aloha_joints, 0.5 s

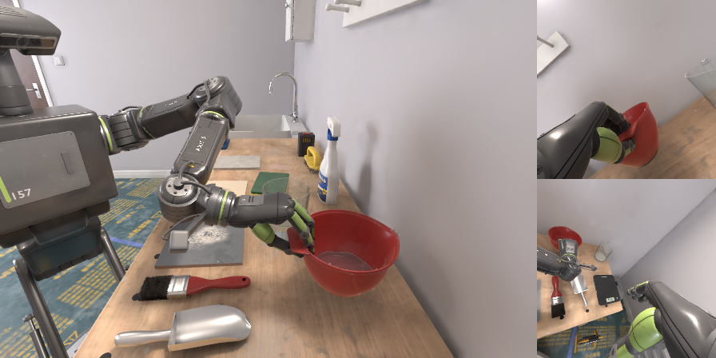R joints 150 25 -89 92 112 -100 69, 355 -58 426, 0 0 -100, 100 0 0, 96, tips 15 -12 123, 21 106 124, 4 106 125, -13 107 122, -28 104 102. L joints 112 26 -126 93 36 -91 116, 644 258 145, 47 42 -78, -58 -51 -63, 0, tips 16 -39 124, 22 -57 126, 4 -51 124, -12 -53 121, -27 -62 109. Torso joints 370. Camera 851 -41 441, -63 65 -42, 72 69 0
[1.962, 0.458, -2.193, 1.627, 0.632, -1.589, 2.018, 0.00, 0.016, -0.039, 0.124, 0.022, -0.057, 0.126, 0.004, -0.051, 0.124, -0.012, -0.053, 0.121, -0.027, -0.062, 0.109, 2.622, 0.437, -1.554, 1.609, 1.949, -1.741, 1.208, 1.00, 0.015, -0.012, 0.123, 0.021, 0.106, 0.124, 0.004, 0.106, 0.125, -0.013, 0.107, 0.122, -0.028, 0.104, 0.102, 0.370]

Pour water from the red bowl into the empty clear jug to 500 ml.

[1.837, 0.479, -2.190, 1.614, 0.496, -1.553, 2.065, 0.00, 0.016, -0.063, 0.114, 0.020, -0.039, 0.119, 0.004, -0.048, 0.122, -0.012, -0.051, 0.120, -0.027, -0.060, 0.108, 2.622, 0.438, -1.554, 1.612, 1.949, -1.740, 1.210, 1.00, 0.015, -0.012, 0.123, 0.021, 0.106, 0.124, 0.004, 0.106, 0.125, -0.013, 0.107, 0.122, -0.028, 0.104, 0.102, 0.370]
